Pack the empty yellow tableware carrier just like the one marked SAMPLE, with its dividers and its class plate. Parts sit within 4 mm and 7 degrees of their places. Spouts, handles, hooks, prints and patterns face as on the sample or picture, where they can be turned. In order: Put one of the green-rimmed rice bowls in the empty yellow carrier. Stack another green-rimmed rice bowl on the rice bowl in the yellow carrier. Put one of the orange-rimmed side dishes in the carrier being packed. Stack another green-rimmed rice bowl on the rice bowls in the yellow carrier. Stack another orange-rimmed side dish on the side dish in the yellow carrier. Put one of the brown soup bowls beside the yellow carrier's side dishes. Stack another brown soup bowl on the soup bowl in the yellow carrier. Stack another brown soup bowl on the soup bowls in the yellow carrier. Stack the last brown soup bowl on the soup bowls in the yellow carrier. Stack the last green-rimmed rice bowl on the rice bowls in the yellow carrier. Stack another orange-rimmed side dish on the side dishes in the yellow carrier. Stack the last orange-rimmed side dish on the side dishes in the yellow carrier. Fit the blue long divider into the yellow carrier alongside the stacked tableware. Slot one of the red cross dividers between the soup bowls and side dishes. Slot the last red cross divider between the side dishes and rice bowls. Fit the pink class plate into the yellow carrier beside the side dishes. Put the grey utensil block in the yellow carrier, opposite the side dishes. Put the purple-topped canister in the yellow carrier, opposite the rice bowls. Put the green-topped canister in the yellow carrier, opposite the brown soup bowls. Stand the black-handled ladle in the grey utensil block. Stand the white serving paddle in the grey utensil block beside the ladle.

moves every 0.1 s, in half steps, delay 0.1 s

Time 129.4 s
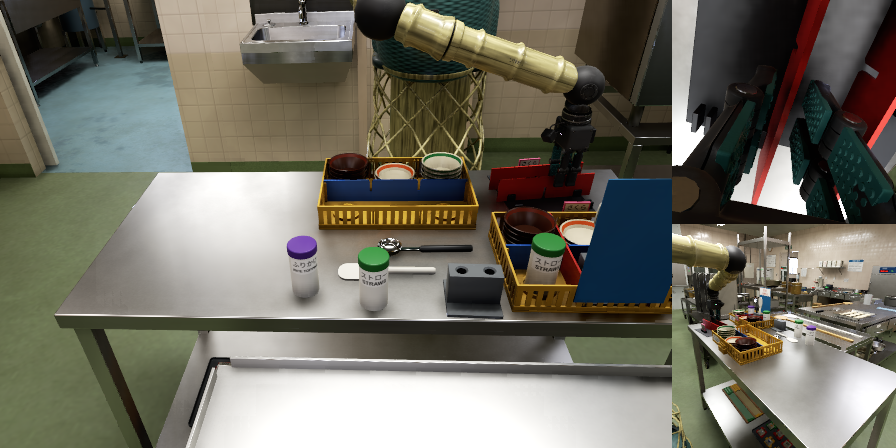C534 R633660530500600500493500600003e520564549

hold
hold
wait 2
R500468500e496486499
R496436501e487468498
R479416500500508500500e470450496
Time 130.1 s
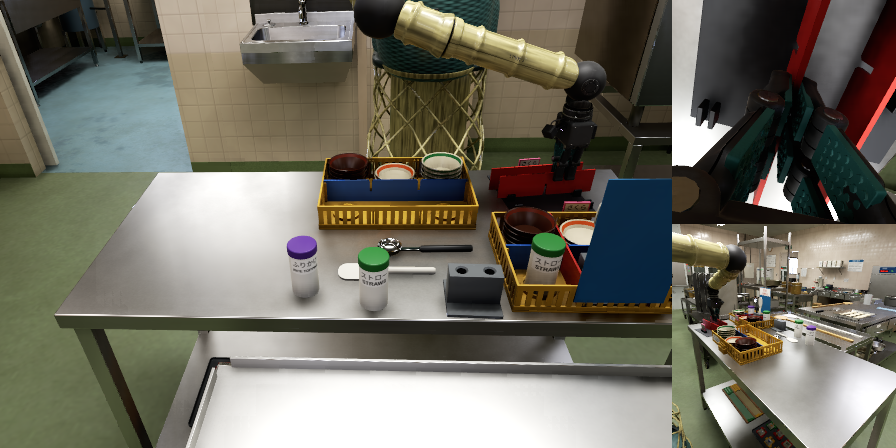C534 R633655530501600500493500600003e520563549

R460414499500516500500
R443414496500524500500e438442502
R430426498502528499500e428454505
R422444496500532500500e423462508
R415464496501536502500e422472511
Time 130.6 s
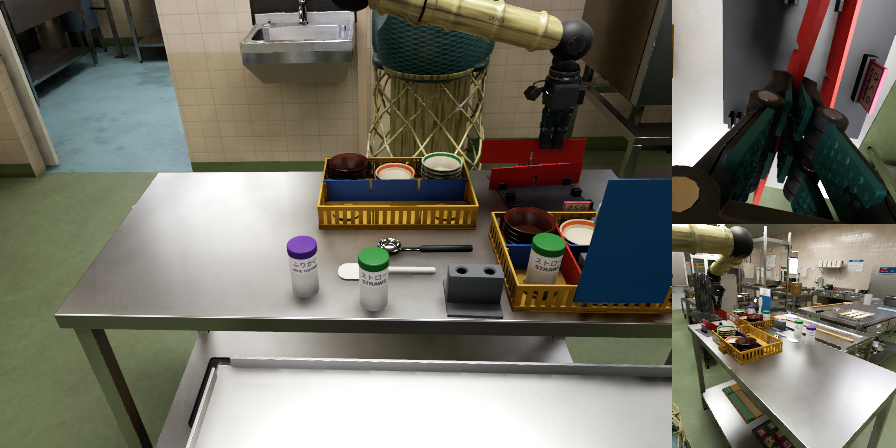C534 R619634529501600499512501599003e505548549

R413476497501536502500e420478513
R413486497500536500500e419484516
R415496496500536500500e424484518
R415498496500536500500e423490521
R414498498500534500500e424490525
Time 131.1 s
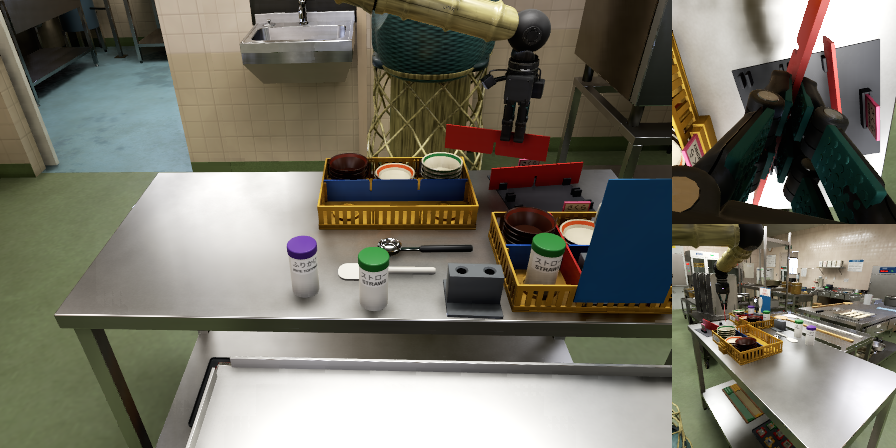C534 R593629528501600498548501587003e478541555

R413500497500534500500e426490526
R415500496498536501500e427494528
R415498496498536501500e429494529
R416500498500534500500e429492534
R415500496500534500500e433494534
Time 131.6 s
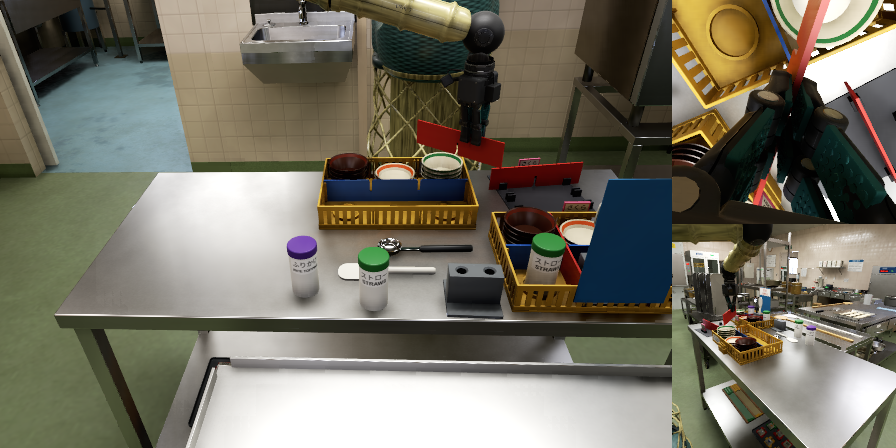C534 R569629527501600497575501566003e457539563

R415500496500536500500e434498536
R415498496500536500500e431492541
R416500498500534500500e433494543
R416500498498534501500e434496545
R415500496498536501500e436498546
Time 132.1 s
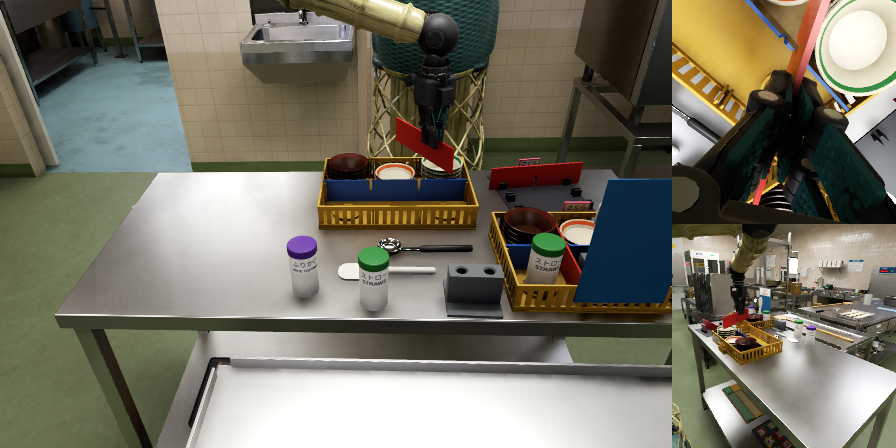C534 R547629526501600496591501541003e442538572

R415502496500536500500e439500547
R415504496499536498500e441502549
R415508496499534498500e447506547
R418520497500534500500e452512543
R424534497498532501500e458518540
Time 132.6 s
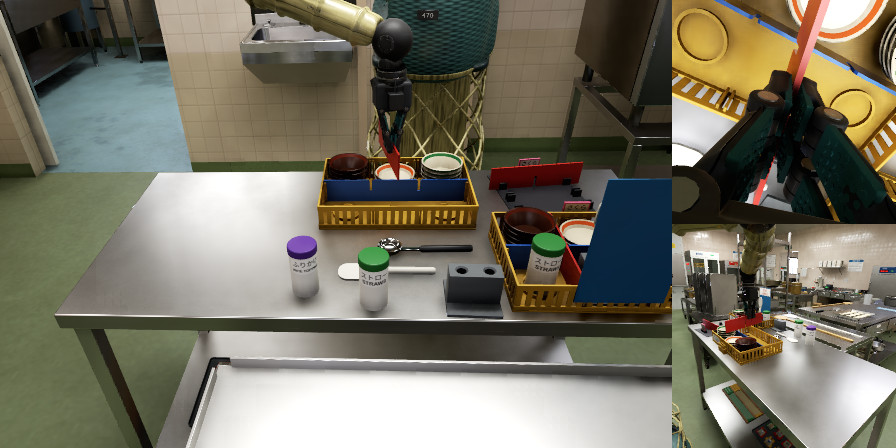C534 R521632524501600495600500504003e422540588

R449544498498520501500e472524525
R477546501500510500500
R496528499
R502508499
hold
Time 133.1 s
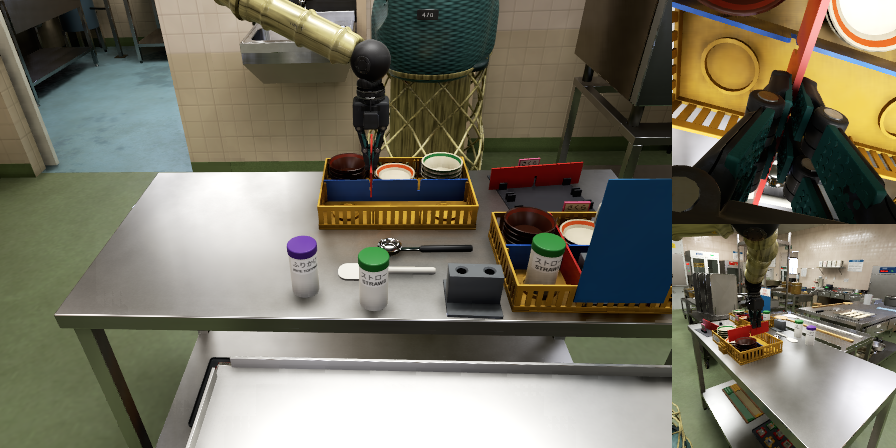C534 R514641524500600494600499494003e419544591

hold
R499502498
R499508496
R499512498
R501514502
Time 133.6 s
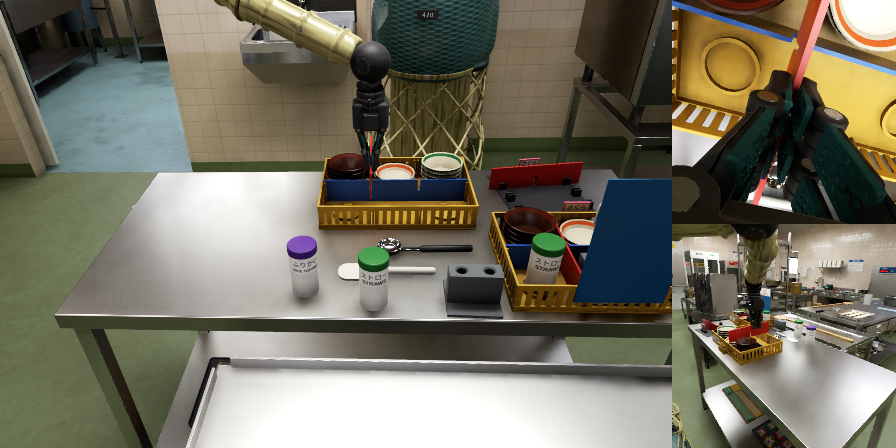C534 R513642524500600494600500494003e419545591

R501510504
R502510506
R501518504
R501530504e505520494
R501536502506500500500e504524493
